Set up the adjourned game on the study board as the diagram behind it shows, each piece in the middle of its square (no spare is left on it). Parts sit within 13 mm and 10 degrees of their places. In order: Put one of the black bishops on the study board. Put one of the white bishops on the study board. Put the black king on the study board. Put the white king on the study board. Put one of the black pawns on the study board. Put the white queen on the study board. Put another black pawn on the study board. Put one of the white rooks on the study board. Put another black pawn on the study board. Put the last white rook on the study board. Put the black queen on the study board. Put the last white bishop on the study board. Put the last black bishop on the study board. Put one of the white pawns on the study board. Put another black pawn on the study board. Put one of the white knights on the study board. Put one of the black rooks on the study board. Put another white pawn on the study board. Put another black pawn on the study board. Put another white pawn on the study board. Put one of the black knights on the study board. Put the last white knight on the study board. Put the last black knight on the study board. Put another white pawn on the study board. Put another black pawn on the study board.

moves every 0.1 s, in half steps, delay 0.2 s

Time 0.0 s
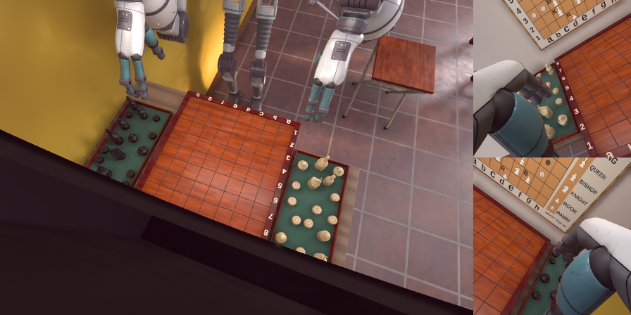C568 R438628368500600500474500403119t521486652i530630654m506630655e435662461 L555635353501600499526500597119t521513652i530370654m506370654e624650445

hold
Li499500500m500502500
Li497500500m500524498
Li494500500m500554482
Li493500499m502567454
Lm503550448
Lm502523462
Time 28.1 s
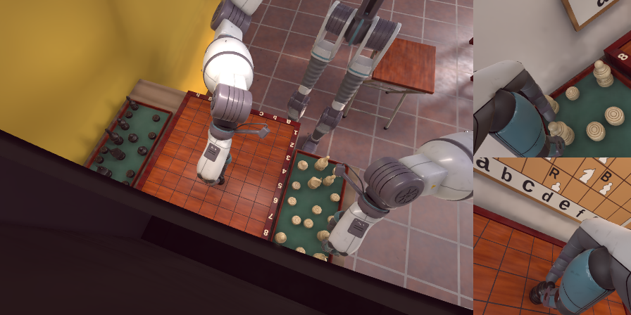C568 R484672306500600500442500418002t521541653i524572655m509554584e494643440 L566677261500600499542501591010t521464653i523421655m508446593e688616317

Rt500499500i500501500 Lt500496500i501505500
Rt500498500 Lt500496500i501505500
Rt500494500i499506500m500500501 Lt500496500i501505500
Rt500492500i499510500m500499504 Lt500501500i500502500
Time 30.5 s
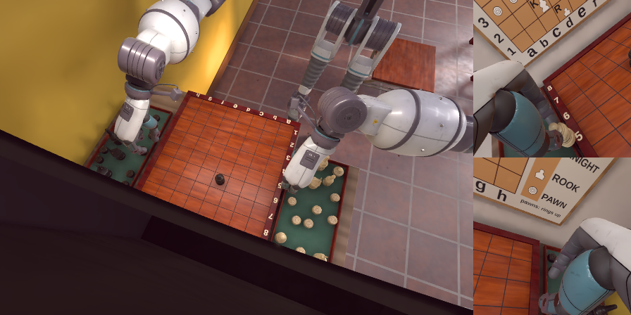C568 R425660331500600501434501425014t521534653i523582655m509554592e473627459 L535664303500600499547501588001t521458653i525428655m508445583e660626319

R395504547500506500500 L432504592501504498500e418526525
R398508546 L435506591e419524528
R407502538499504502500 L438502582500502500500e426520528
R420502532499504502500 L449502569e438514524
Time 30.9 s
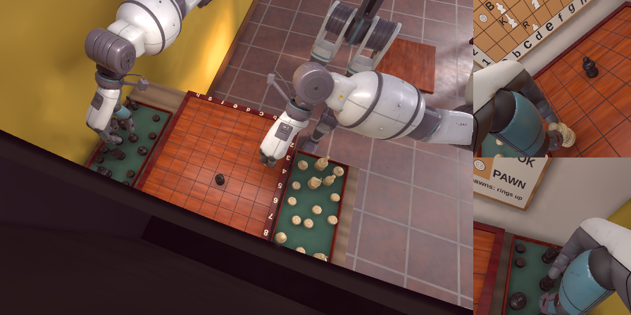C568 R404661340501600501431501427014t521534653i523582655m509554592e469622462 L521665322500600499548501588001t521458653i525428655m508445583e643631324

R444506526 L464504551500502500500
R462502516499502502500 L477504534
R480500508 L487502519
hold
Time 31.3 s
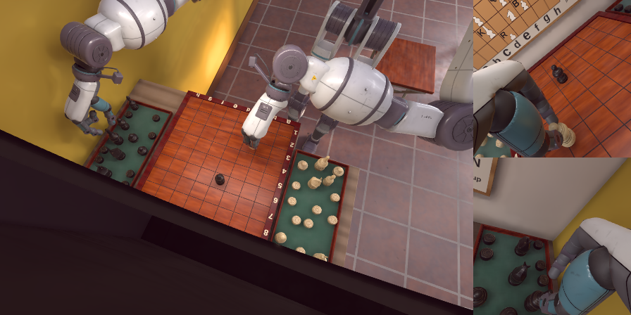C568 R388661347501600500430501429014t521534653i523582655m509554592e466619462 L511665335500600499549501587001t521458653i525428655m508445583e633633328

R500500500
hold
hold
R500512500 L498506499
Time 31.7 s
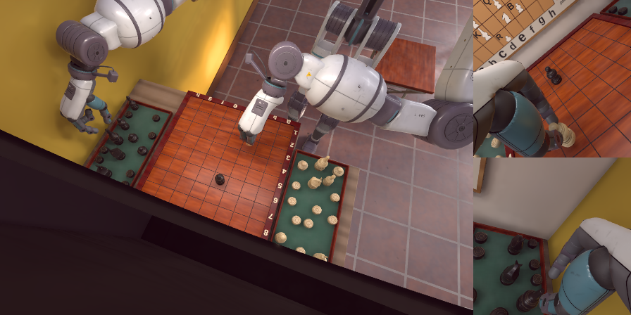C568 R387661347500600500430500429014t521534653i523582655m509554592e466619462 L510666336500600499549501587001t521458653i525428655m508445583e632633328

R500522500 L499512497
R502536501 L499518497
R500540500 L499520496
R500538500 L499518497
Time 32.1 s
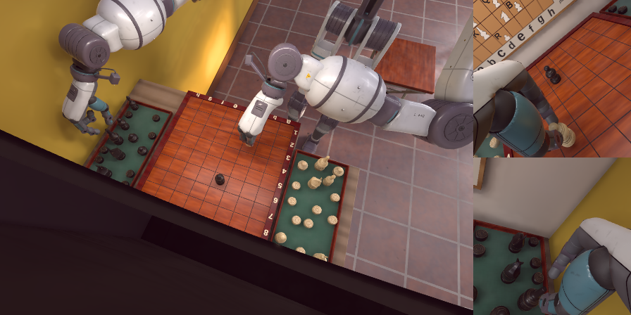C568 R387666347500600500430500429014t521534653i523582655m509554592e467620462 L510668336500600499549501587001t521458653i525428655m508445583e633634329

R500530500 L501516498
R500520500 L500508500
R501516503 L500506500
hold
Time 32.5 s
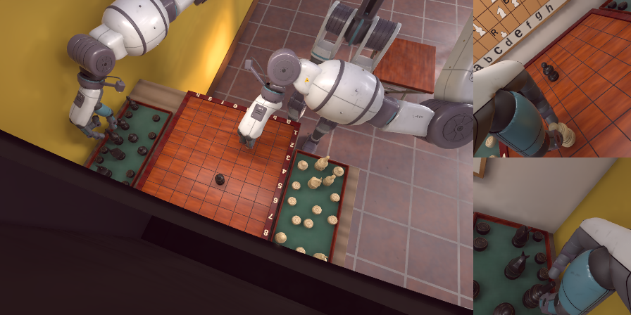C568 R387672347500600500430500429014t521534653i523582655m509554592e468622461 L510671335500600499549501587001t521458653i525428655m508445583e634635330

R500502500
hold
hold
hold
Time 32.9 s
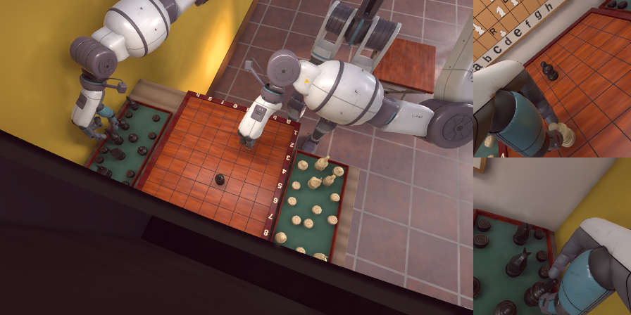C568 R387673347500600500430500429014t521534653i523582655m509554592e469622461 L510671335500600499549501587001t521458653i525428655m508445583e633635330

R500500500500498500500t500504500i500495500 L500500500500502500500t501498500i500503500
Rt500506500i501494500 L500500500500504500500t500499500i500501500
R500500500500498500500i501494500 Lt500501500i500499500
Rt500505500i501494500
Rt500505500i501494500 Lt500501500i500499500
Rt500505500i501494500 Lt500501500i500498500
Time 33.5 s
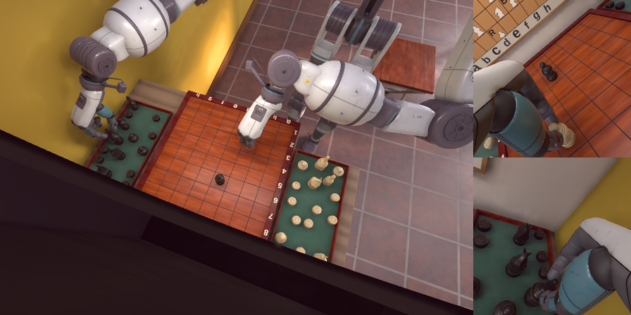C568 R388673347500600500431500428005t521539653i524576655m509554592e469622461 L510671335500600499551501586002t521459653i524427655m508445583e634635329

Rt500505500i501494500 Lt500505500i499494500m500500501
Rt500502499i500497499 L500498500t500507500i499492500m500501504
Rt500505498i500495498m500500497 L500494500m500500507
R500498500m500499496 L500488500t500503500m500500506
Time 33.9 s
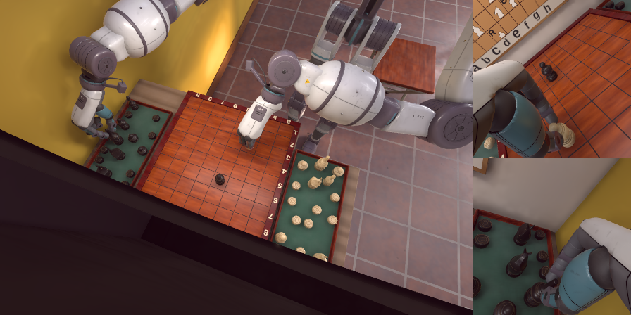C568 R387673347500600500431500428000t521543654i524572656m509554593e469622461 L510671335500600499551501586007t521462653i524424655m508445584e634635329

R500486500t501508498i501493498 L500482500m500501504
R500472500t501507499m500500496 L502478501m500500503e495490490
R503454499 L507478498e500488489
R508442495m500500496 L517480495e510492489
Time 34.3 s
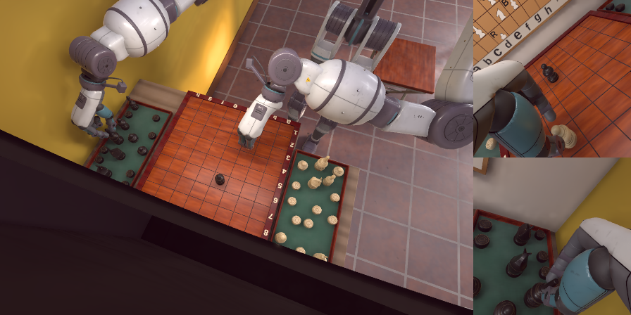C568 R388670347500600500431500428000t521543653i524571655m509553588e468621461 L510668336500600499551501586013t521466653i523418655m508447591e633634328

R528434481 L533482491500498500500e529494489
R553438466m500501497 L552486487e545496487
R576448449 L569488481e566494484
R590458439 L584490475e581492483
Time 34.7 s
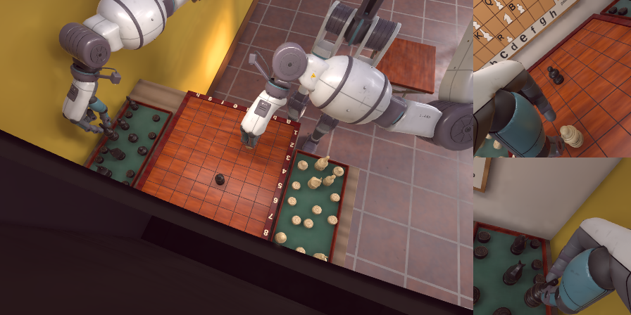C568 R393658344500600500431500428000t521543654i524571655m509554584e467619461 L516664334500600499550501586014t521466653i523418655m508446592e638632326

R596476435 L591490474e592490482
R595486437 L592492474e595486486
R595502437501502498500 L592496474e598484489
R595506437 L592496474e599480492
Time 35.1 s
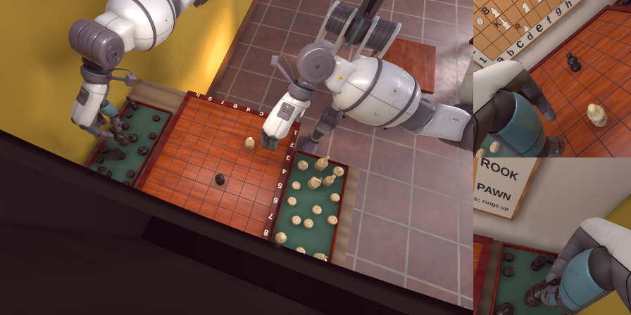C568 R411652331500600500431500428000t521543654i524571655m509555583e469622455 L533662329500600499550501587014t521466653i523418655m508446592e656631323

R595514437 L592496474e600476494
R595518437 L592496474e601472497
R594518436 L592496476e601468499
R595522437 L588498475e597466502
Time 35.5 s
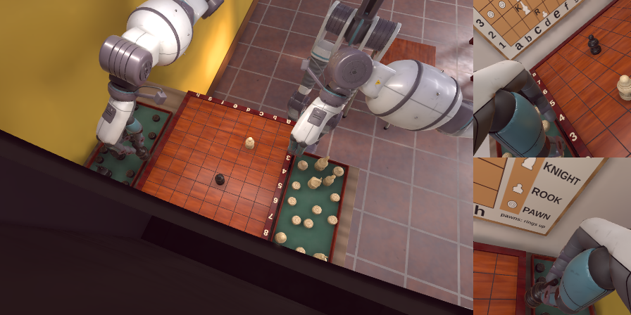C568 R428654320500600500430500429000t521543654i524571655m509555583e475627446 L550661325500600499550501586014t521466653i523418655m508446592e677626321

R592522440 L576500479e583468505
R585520444 L562500482e568470506
R563518457 L542500490502498501500e545478504
R543518471 L526500493e526484503
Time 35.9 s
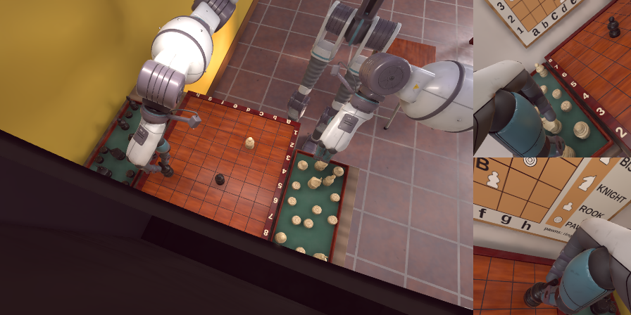C568 R447658308500600500430500429000t521543654i524571655m509555583e482632436 L566661320500600499550501586014t521466653i523418655m508446592e694620322

R519510488
hold
R499502502 L499502502
hold
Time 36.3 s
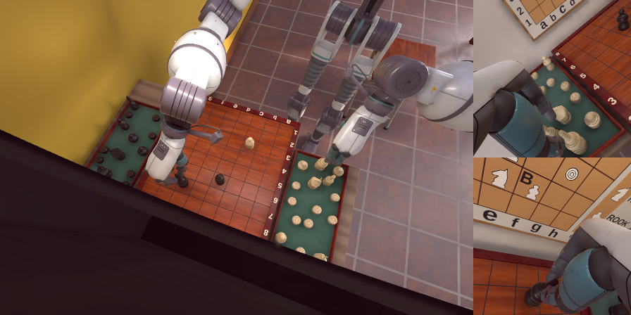C568 R454661303500600500430500429000t521543654i524571655m509555583e485633433 L571660319499600499549501587014t521466653i523418655m508446592e698617323

hold
hold
R500506500 L500512500
R502512501 L500524500
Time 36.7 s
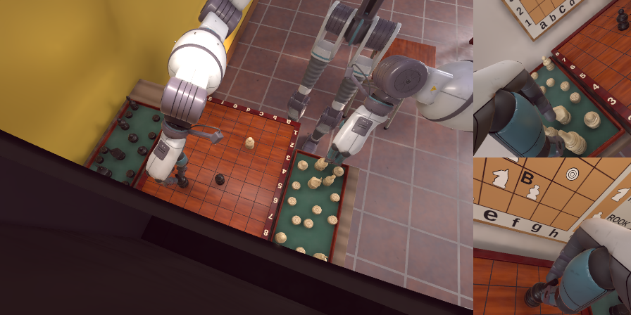C568 R455661303500600500430500429000t521543654i524571655m509555583e485633433 L571661319500600499549501587014t521466653i523418655m508446592e698617323

R502518501 L500536500
R502520501 L501538498
R502518501 L501536498
R502514501 L500530500
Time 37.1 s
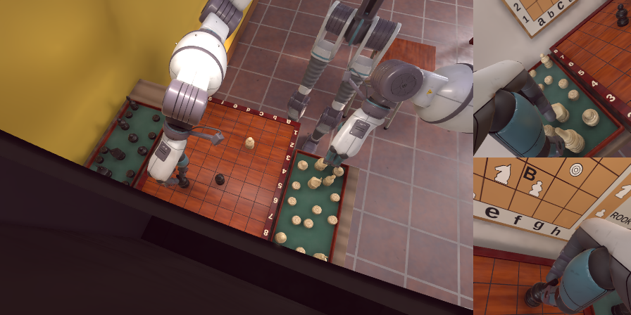C568 R455664303500600500430501429000t521543654i524571655m509555583e486634433 L571667319500600499550501587014t521466653i523418655m508446592e699619324

R500508500 L500520500
L500514500
R500504500
L500502500
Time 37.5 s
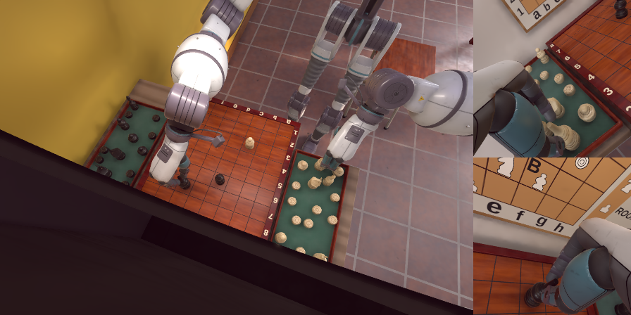C568 R455666303500600500430500429000t521543654i524571655m509555583e487635434 L571672319500600499550501587014t521466653i523418655m508446592e699621326

hold
hold
R500500500500502500500t500503499i500496499 L500500500498502499500t500497500i500505500
R500500500500504500500t500501500i500499500 Lt500495500i500506500
Rt500499500i500501500 L500500500500502500500i500507500
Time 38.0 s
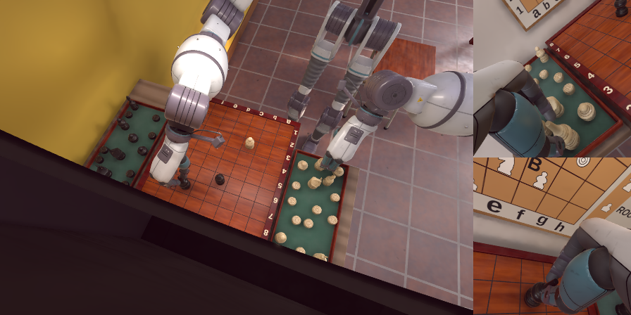C568 R455666303500600500429500429000t521543654i524572656m509555583e487635434 L571672318500600499550501586011t521465653i523420655m508446592e700621326

Rt500499500 Lt500496500i501507500
Rt500499500i500501500 Lt500496500i501507500
R500498500t500499500i500501500 Lt500496500i501507499
R500486500t500495500i499505500m500500501 Lt500496500i501507499
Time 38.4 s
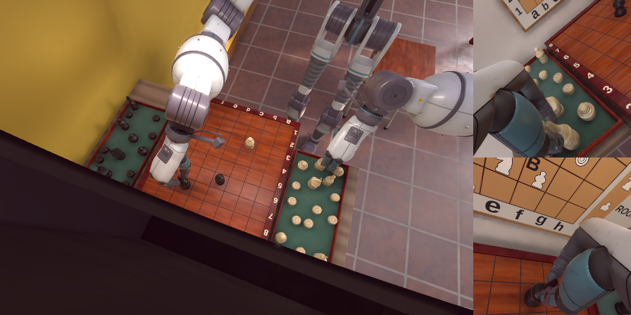C568 R455667303500600500429500430002t521542654i524573656m509555583e487635433 L571672318500600499551501586003t521460653i524428656m508446592e700621326

R497470501t500493499i499508499m500500503 Lt500499500i500503499
R487454506t501491499i499510499m500501504 Lt501496498i501505498m500500498
R471450515t500492499i499509499m500502505 Lm500501496
R443452528500502500500i499506500m500500503 L500492500t501494499i501506499
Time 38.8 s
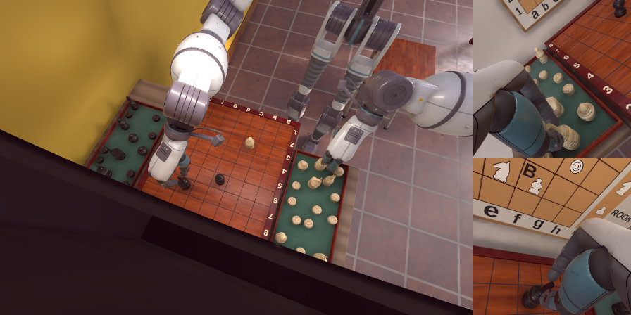C568 R454662303500600500429500430012t521535653i523580655m509555586e486634433 L571672318500600499551501586001t521460653i524431655m508446592e700621326

R417464540500504500500t500497500m500500503 L499478502t500494499m500500496
R404476548 L492464505m500500496e487490484
R399486550500502500500m500500502e461472537 L481454510e473494481
R397496549500502500500m500500502 L462450518501502498500t501495499i501506498m500500497e451504482
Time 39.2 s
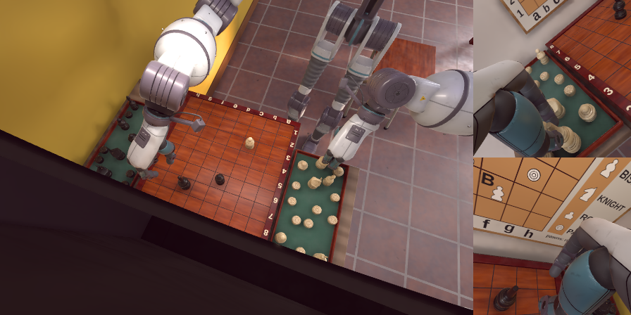C568 R440654310500600500428500431020t521530653i522586655m509555590e480629438 L571668319500600499551501586000t521459653i525431656m509446587e699620325

R395500547500504500500 L445452527e429516485
R397510549500504500500m500499502 L424462538500502500500m500499498e406528485
R399520550 L412474549500504500500e389536489
R399524550500502500500 L400482551e378536496
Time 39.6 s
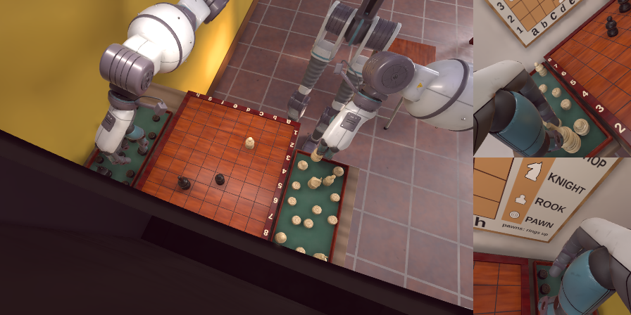C568 R417654322501600501426501433020t521530653i522586655m509555592e473624444 L559659325500600499552501586000t521459653i525431655m509446584e686622321

R395522549499504502500 L398488552498504499500e375532503
R397530549499504502500 L397498554498504499500e377528510
R400542551 L399506555500504500500e384526515
R403546550499504502500 L400506553500504500500e389522519
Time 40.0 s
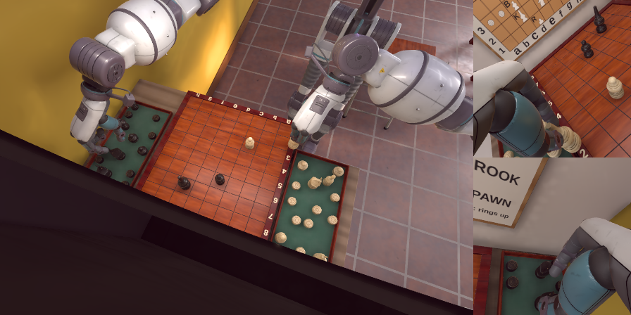C568 R396660331501600501425501434020t521530653i522586655m509554593e469621448 L538657336501600499554501584000t521459653i525431655m509445583e661629322

R410550544 L405508550500504500500e396518522
R430556534 L418512544500504500500e413514523
R454556521 L434512535e433510520
R479554510 L455510524499502502500
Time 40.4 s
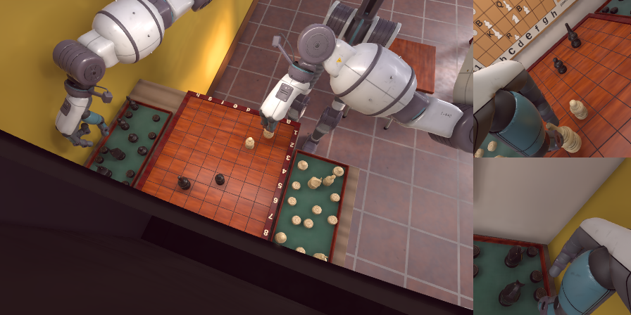C568 R380669339500600501424501435020t521530653i522586655m509554593e468618448 L521659345501600499556500583000t521459653i525431655m509445583e640633326

R497548503 L473508516
R503530499500500500500
hold
hold
